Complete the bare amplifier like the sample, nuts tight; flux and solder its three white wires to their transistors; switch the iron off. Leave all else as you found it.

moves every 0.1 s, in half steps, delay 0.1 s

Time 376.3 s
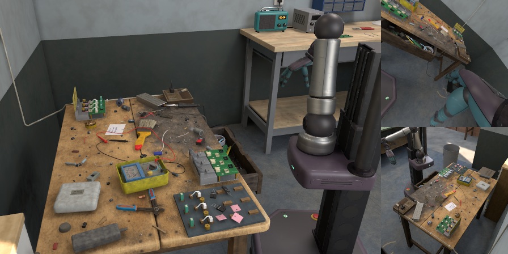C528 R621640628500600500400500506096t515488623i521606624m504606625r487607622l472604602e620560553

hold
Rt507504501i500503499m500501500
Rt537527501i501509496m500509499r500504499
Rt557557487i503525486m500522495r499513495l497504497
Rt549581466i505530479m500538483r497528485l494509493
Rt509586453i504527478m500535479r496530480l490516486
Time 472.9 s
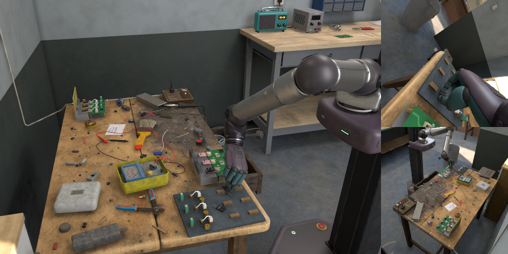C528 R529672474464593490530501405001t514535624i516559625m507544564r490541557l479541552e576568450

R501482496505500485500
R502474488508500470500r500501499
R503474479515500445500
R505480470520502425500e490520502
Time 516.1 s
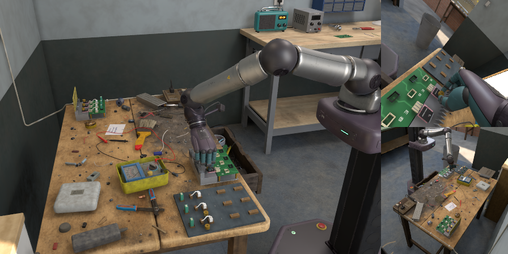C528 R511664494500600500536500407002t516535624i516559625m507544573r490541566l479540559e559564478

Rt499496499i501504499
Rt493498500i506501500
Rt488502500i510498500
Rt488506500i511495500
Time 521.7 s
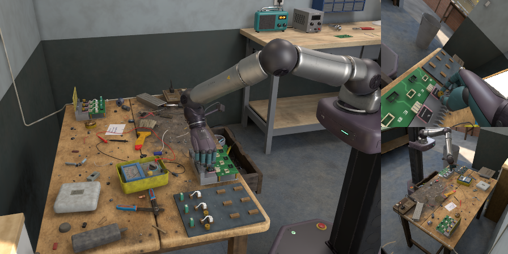C528 R511664493500600500536500407000t512537623i516558625m507544573r490541566l479540559e559564477

Rt504496500i499504500
Rt503493500i499506500
Rt501494501i500506500
Rt495497500i505503500
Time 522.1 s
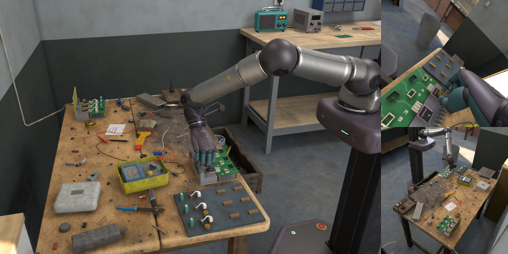C528 R511664494500600500536500407005t515533623i515561625m507544573r490541566l479540559e559564478

Rt490502500i510498500
Rt488505500i511495500
Rt492507500i507493500
Rt499508500i501492499
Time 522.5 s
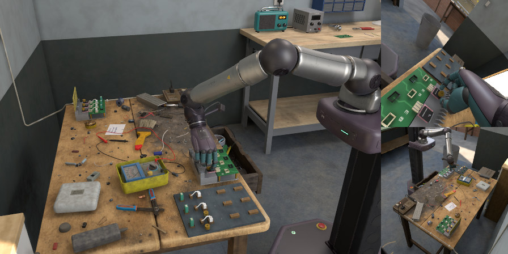C528 R511664494500600500536500407005t504533624i527561625m507544573r490541566l479540559e559564478

Rt507511499i496489497
Rt509512498i494488496
Rt509506499i495492497
Rt509505499
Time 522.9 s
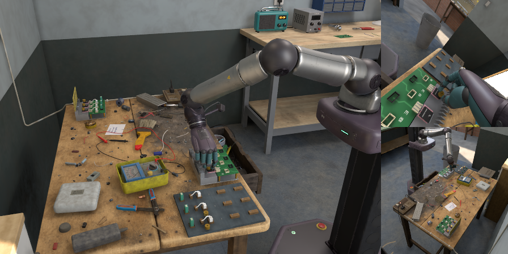C528 R512664493500600500536500407000t506540624i526555625m507544573r490541566l479540559e559564477

Rt510505498
Ri496491496
Rt510507497
Rt510508497i496490496
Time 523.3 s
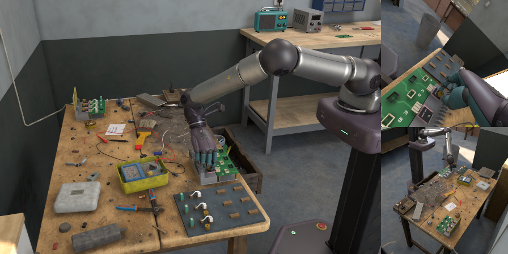C528 R511664493500600500536500407000t509538624i522557625m507544573r490541566l479540559e559564477

Rt510509496i497490496
Rt509510496
hold
Rt504497500i499503500
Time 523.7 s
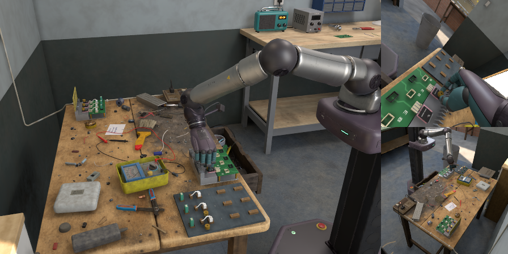C528 R511664493500600500536500407000t513536623i517558625m507544573r490541566l479540559e559564477

Rt504494500i499506500
Rt503494500i499506500
Rt497496500i502503500
Rt491500500i507499500
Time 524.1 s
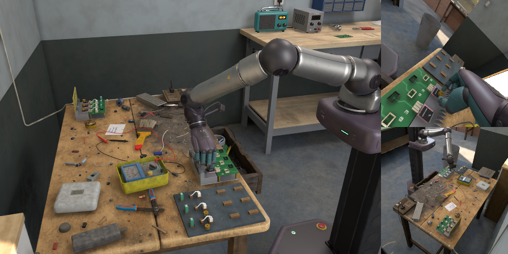C528 R512664494500600500536500407009t516531623i516564625m507544573r490541566l479540559e559564478

Rt488504500i511496500
Rt489506500i510494500
Rt496507500i504493499
Rt504510499i498490498
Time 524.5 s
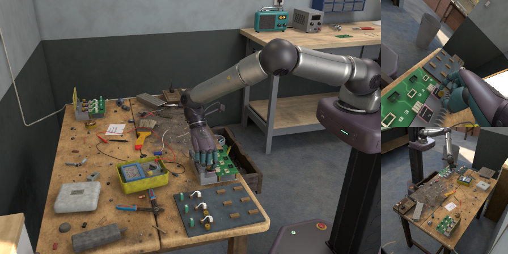C528 R511664494500600500536500407004t504533623i527561625m507544573r490541566l479540559e559564478

Rt509512498i494488496
Rt511507499i495491497
hold
Ri496492497
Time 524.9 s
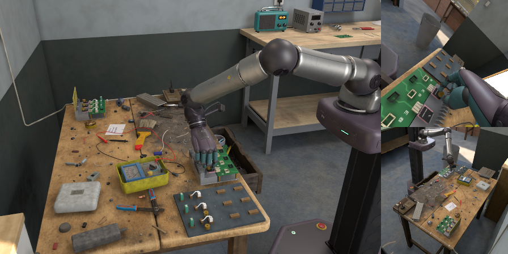C528 R512664493500600500536500407000t507540623i525556625m507544573r490541566l479540559e559564477

Rt509506498i496491496
Rt509507497i495491496
Rt510508497
Rt510509497i496490496
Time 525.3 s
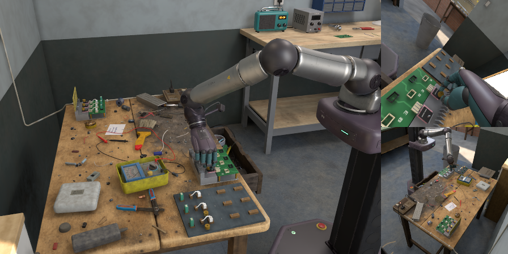C528 R511664493500600500536500407000t509538623i521558625m507544573r490541566l479540559e559564477

Rt509510496
Rt509510496
Rt505497500i499502500
Rt504495500i499504500
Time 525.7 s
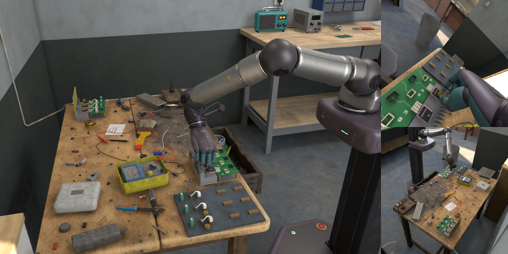C528 R511664493500600500536500407000t512536623i517558625m507544573r490541566l479540559e559564477

Rt503494500i499506500
Rt499496500i500504500
Rt493498500i505501500
Rt489502500i510497500
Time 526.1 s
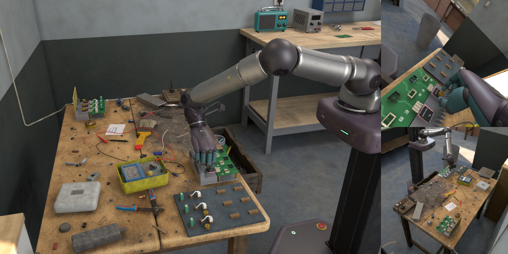C528 R512664494500600500536500407009t515530623i516564625m507544573r490541566l479540559e559564478

Rt488506500i511494500
Rt493507500i507494499
Rt501509500i500492499
Rt508511499i495489497
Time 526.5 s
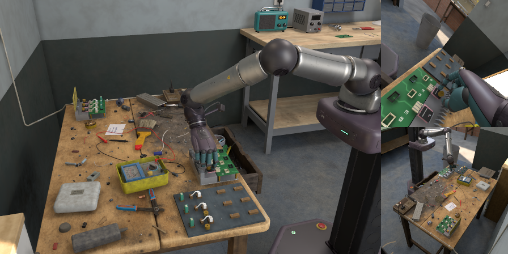C528 R511664494500600500536500407001t503536624i528558625m507544573r490541566l479540559e559564478

Rt510512498i494488496
Rt509506499i495492497
Rt509505499
Rt509506498
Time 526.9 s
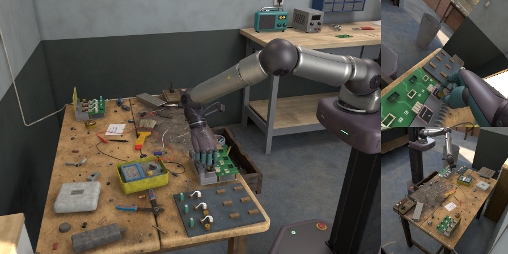C528 R512664493500600500536500407000t507540624i524556625m507544573r490541566l479540559e559564477

Rt510507497i497491496
Ri496491496
Rt510508497i496490496
Rt510509496i497489496
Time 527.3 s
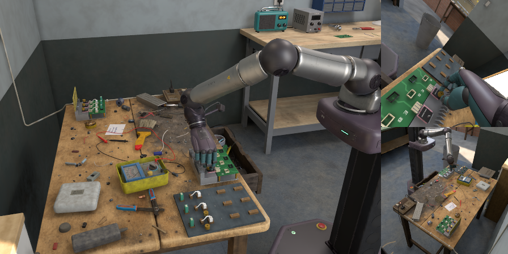C528 R511664493500600500536500407000t510538623i520558625m507544573r490541566l479540559e559564477

hold
Rt508511496i500489496
Rt504496500i499503500
Rt503493500i499506500
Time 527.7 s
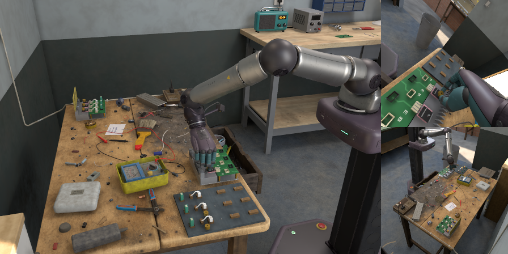C528 R511664493500600500536500407000t513536623i516558625m507544573r490541566l479540559e559564478

Rt502494500
Rt496497500i503503500
Rt490501500i509499500
Rt487505500i511495500
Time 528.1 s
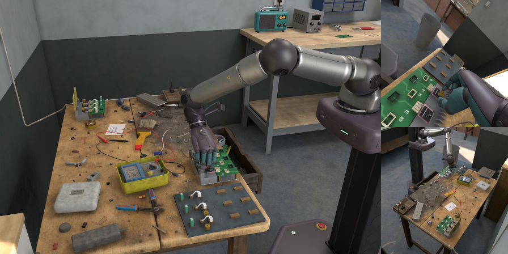C528 R511664494500600500536500407009t513530623i518564625m507544573r490541566l479540559e559564478

Rt491507500i509494500
Rt498508500i503493499
Rt506510499i497490497
Rt509511498i494488496
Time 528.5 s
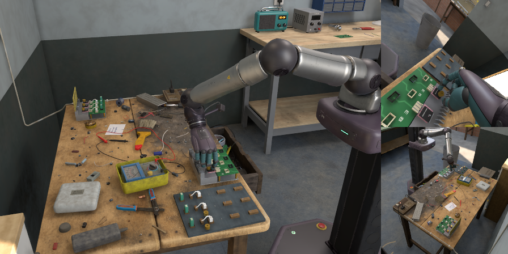C528 R511664494500600500536500407000t503536623i528558625m507544573r490541566l479540559e559564478

Rt510506499i495491497
hold
Ri496492497
Rt509507497i496491496
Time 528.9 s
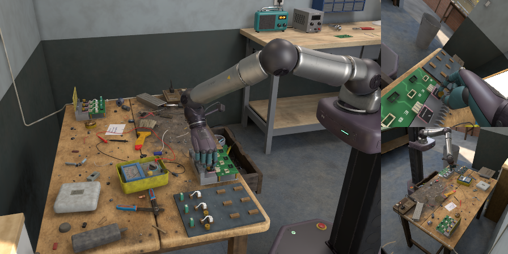C528 R512664493500600500536500407000t507539624i525556625m507544573r490541566l479540559e559564477

Rt509508497i496491496
Rt509509496i496490496
R502500501i496490496
Rt508511496i497489496
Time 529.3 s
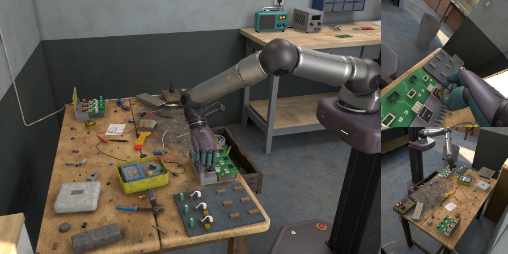C528 R511664493500600500536500407000t512536624i520558625m507544573r490541566l479540559e559564477

hold
Rt502499500i498502500
Rt501496500i499505500
Rt501495500i499505500
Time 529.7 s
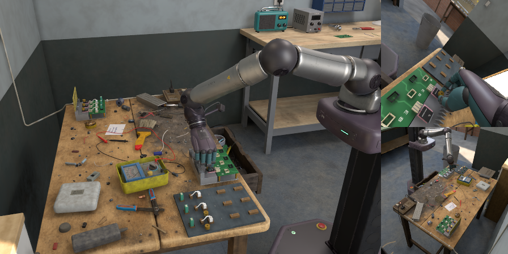C528 R511664493500600500536500407003t515534624i516560625m507544573r490541566l479540559e559564478

Rt498496500i502504500
Rt492499500i507501500
Rt488503500i511497500
Rt488506500i510494500
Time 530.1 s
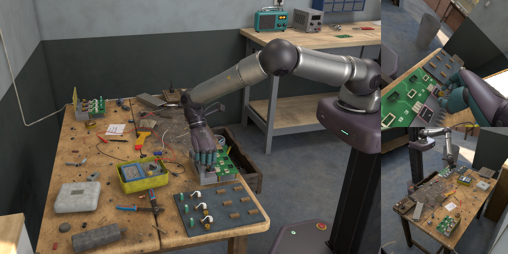C528 R511664493500600500536500407010t513530624i518564625m507544573r490541566l479540559e559564478

Rt495507499i505493499
Rt503510499i499491498
Rt509512498i495488497
Rt509511498i494489497
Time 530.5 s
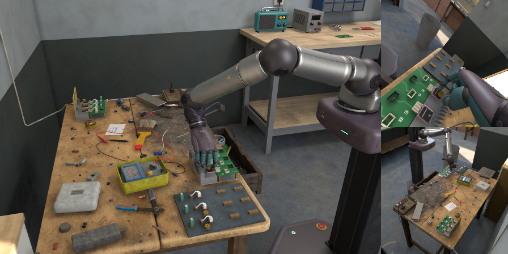C528 R512664493500600500536500407000t504538623i527556624m507544573r490541566l479540559e559564477

Rt509505499i496492497
Ri496492497
Rt509506498i496492496
Rt510507497
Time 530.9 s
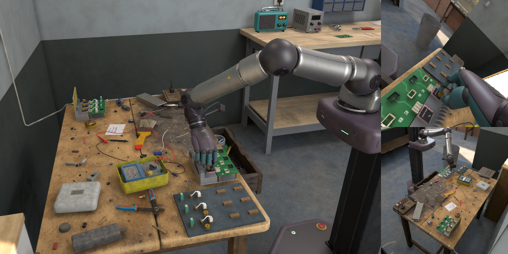C528 R512664493500600500536500407000t507539624i524556625m507544573r490541566l479540559e559564477

Rt510509497i496491496
Rt510510496
Ri497490496
Rt508511496
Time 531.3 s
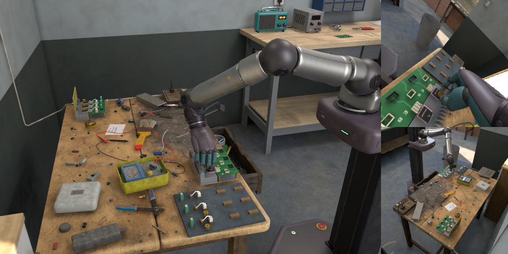C528 R511664493500600500536500407000t511536624i519558625m507544573r490541566l479540559e559564477

hold
Rt503496500i499504500
Rt503494500i499506500
Rt501494500
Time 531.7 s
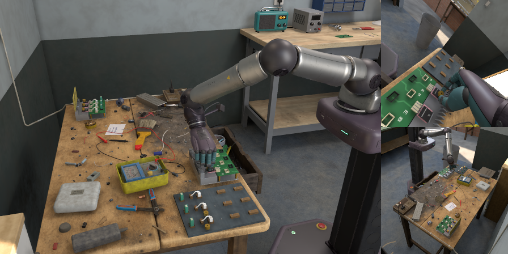C528 R511664493500600500536500407004t515534624i516560625m507544573r490541566l479540559e559564477

Rt494497500i504503500
Rt489502500i510498500
Rt487506500i511495500
Rt492507500i508494500
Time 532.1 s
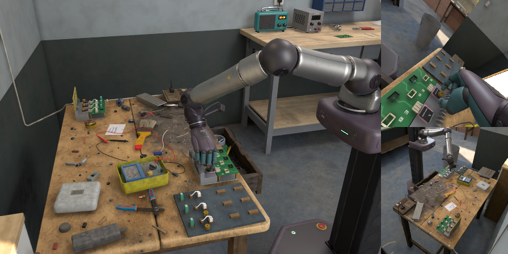C528 R512664493500600500536500407009t510530624i521564625m507544573r490541566l479540559e559564478

Rt499508499i501492499
Rt507511498i496489497
Rt510512498i494488496
Rt509506499i495492497
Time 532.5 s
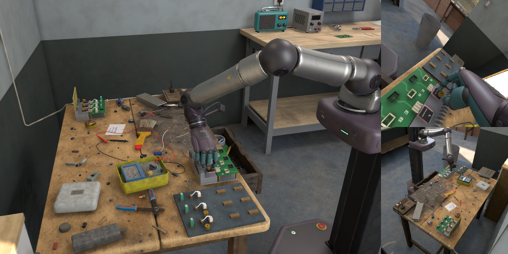C528 R512664493500600500536500407000t506540623i526555625m507544573r490541566l479540559e559564477

Rt509505499
Rt509505499
Rt509506498i496492497
Rt510507497i496491496
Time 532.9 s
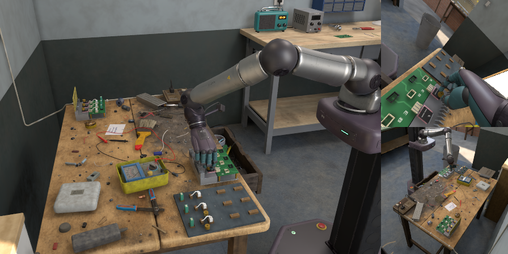C528 R511664493500600500536500407000t508539623i523556625m507544573r490541566l479540559e559564477

Ri496491496
Rt510509497i497490496
Rt509510496
Rt509510496
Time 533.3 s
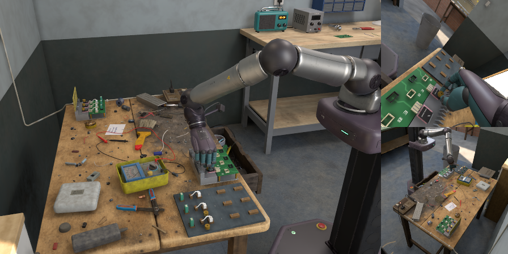C528 R511664493500600500536500407000t511537623i517558625m507544573r490541566l479540559e559564477

Rt505497500i499503500
Rt504494500i499506500
Rt503494500i499506500
Rt497496500i502503500
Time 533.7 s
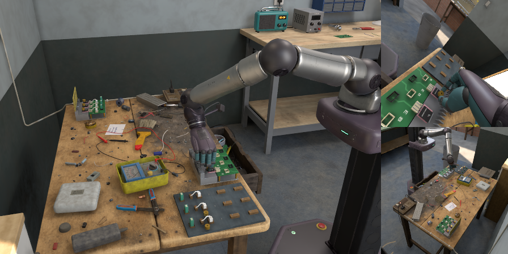C528 R511664493500600500536500407005t515533623i516561625m507544573r490541566l479540559e559564478

Rt491500500i508500500
Rt487504500i511496500
Rt489506500i510494500
Rt496507500i504493499
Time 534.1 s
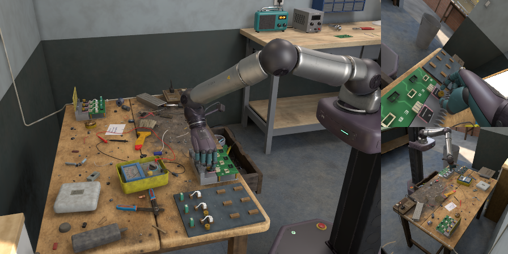C528 R511664493500600500536500407006t505532624i525562625m507544573r490541566l479540559e559564478

Rt505510499i498491498
Rt509512498i494488497
Rt511507499i495491497
Ri496492497
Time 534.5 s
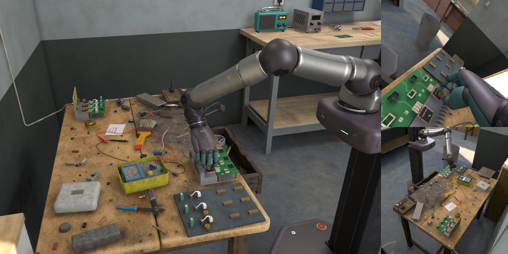C528 R512664493500600500536500407000t506540623i526555625m507544573r490541566l479540559e559564477

Ri496492497
Rt509506498i496492496
Rt509507497i496491496
Rt510508497i497491496
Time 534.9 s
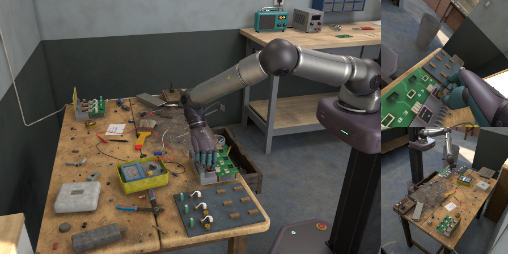C528 R511664493500600500536500407000t508539624i522557625m507544573r490541566l479540559e559564477

Rt510509496i497490496
Ri497490496
Rt509510496
Rt505497500i499502500
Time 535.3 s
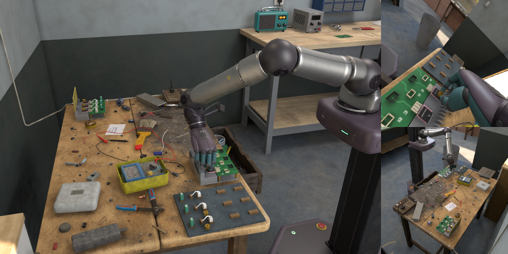C528 R511664493500600500536500407000t512536623i516558625m507544573r490541566l479540559e559564477

Rt504495500i500505500
Rt503494500i499506500
Rt499496500i500504500
Rt493499500i505501500
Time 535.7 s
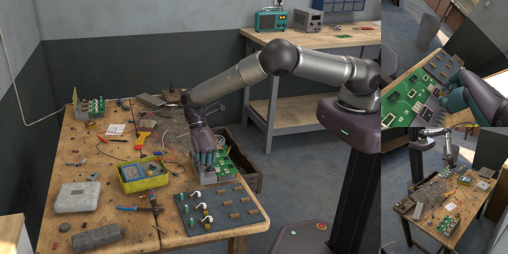C528 R512664494500600500536500407007t516532623i516562625m507544573r490541566l479540559e559564478

Rt488503500i510497500
Rt488506500i511495500
Rt494507500i507494500
Rt501508500i500492499
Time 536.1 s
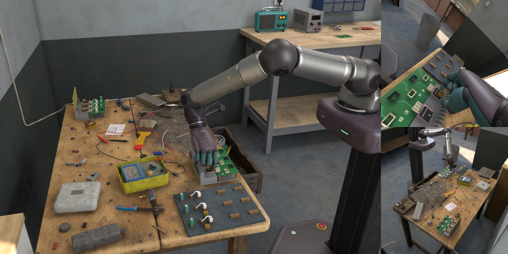C528 R511664493500600500536500407005t505533623i525561625m507544573r490541566l479540559e559564478

Rt508511499i496489497
Rt509511498i494488496
Rt509505499i495492497
Rt509505499
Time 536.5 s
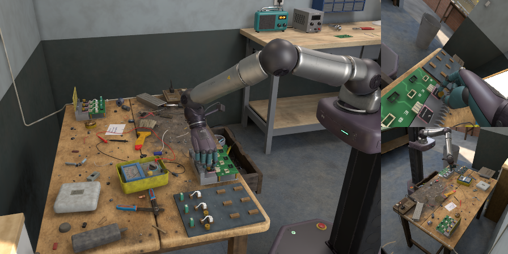C528 R512664493500600500536500407000t506541623i525556625m507544573r490541566l479540559e559564477

hold
Rt510507497i497491496
Ri496491496
Rt510508497
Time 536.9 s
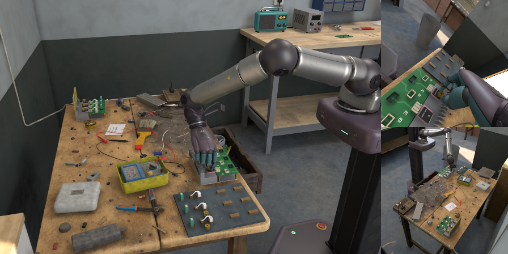C528 R511664493500600500536500407000t508539624i523557625m507544573r490541566l479540559e559564477

Rt510509497i497490496
Rt509510496
hold
Rt504496500i498503500
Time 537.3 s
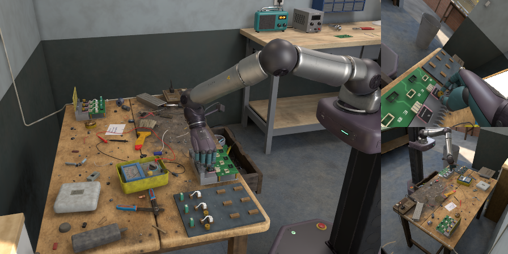C528 R511664493500600500536500407000t512536623i517558625m507544573r490541566l479540559e559564477

Rt504493500i498506500
Rt503494500i499506500
Rt497497500i504503500
Rt491501500i509499500
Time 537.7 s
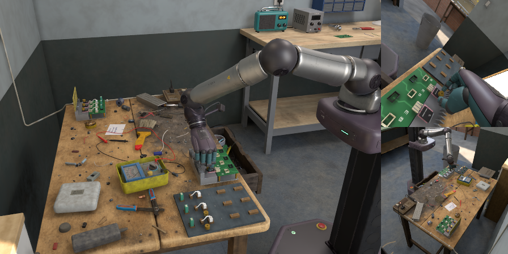C528 R512664494500600500536500407008t516531623i515563625m507544573r490541566l479540559e559564478

Rt487505500i511496500
Rt490507500i508494500
Rt498508500i503493499
Rt506510499i497490498
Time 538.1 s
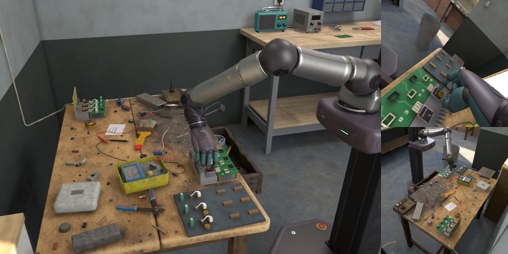C528 R511664493500600500536500407003t503534623i527560625m507544573r490541566l479540559e559564478

Rt509511498i494488496
Rt510506499i495491497
Ri496492497
hold
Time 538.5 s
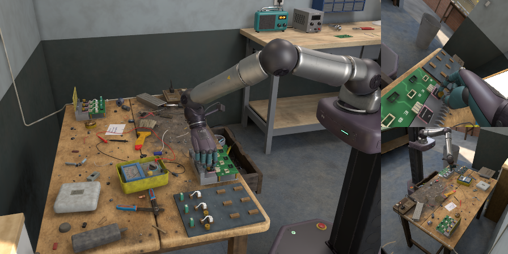C528 R512664493500600500536500407000t507540623i524556625m507544573r490541566l479540559e559564477

Rt509506498i496492497
Rt510507497i496491496
Ri496491496
Rt510509497i497490496
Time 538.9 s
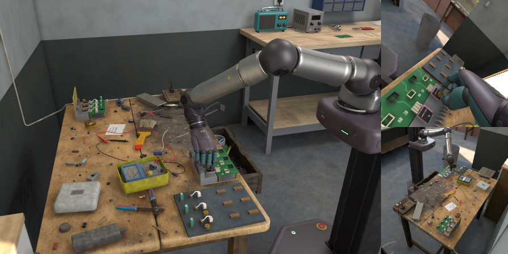C528 R511664493500600500536500407000t509538623i521558625m507544573r490541566l479540559e559564477

Rt509510496
Rt509511496i499489496
Rt504497500i498502500
Rt504494500i499505500
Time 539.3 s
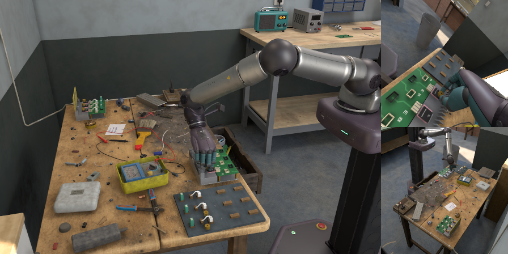C528 R511664493500600500536500407000t512536623i517558625m507544573r490541566l479540559e559564477

Rt503494500i499506500
Rt499496500i502504500
Rt493499500i507501500
Rt488503500i511497500
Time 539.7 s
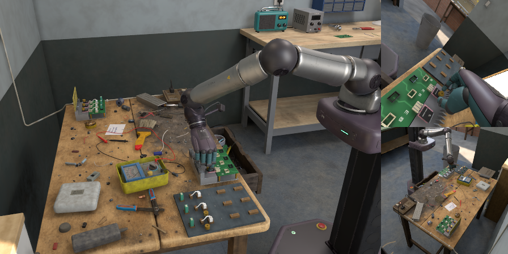C528 R512664494500600500536500407009t516530623i516564625m507544573r490541566l479540559e559564478

Rt488506500i510494500
Rt494507500i505493500
Rt503510499i499491498
Rt509512498i495488496
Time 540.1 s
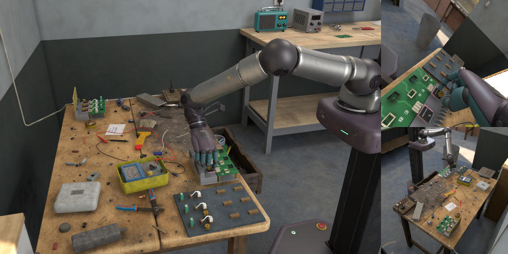C528 R512664493500600500536500407000t503536624i528557625m507544573r490541566l479540559e559564477

Rt509511498i494488496
Rt509505499i495492497
hold
Rt509506498i496492496
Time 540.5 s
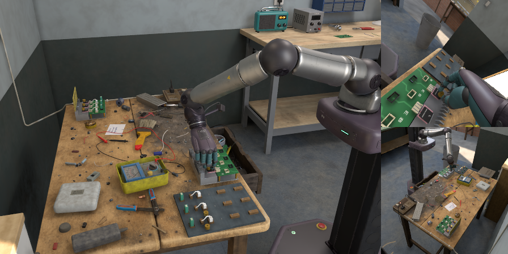C528 R512664493500600500536500407000t506540623i525556625m507544573r490541566l479540559e559564477

Rt510507497i496491496
Ri496491496
Rt510508497i496490496
Rt510509497
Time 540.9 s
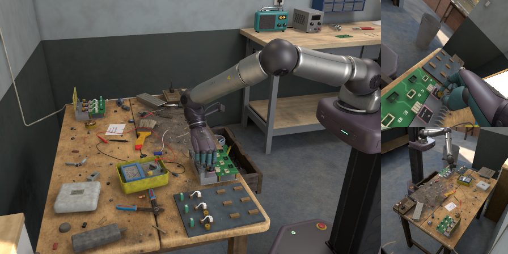C528 R511664493500600500536500407000t510538623i520558625m507544573r490541566l479540559e559564477

Rt509510496
hold
Rt504496500i499504500
Rt503493500i499507500
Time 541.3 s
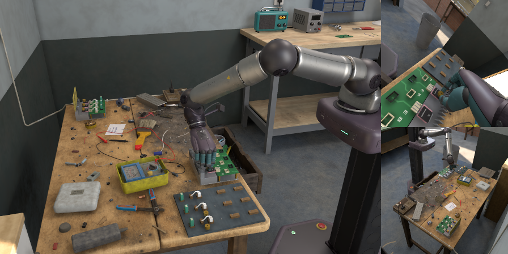C528 R511664493500600500536500407000t513536623i516558625m507544573r490541566l479540559e559564477

Rt502494500i500506500
Rt495497500i505503500
Rt490502500i510498500
Rt487505500i511495500
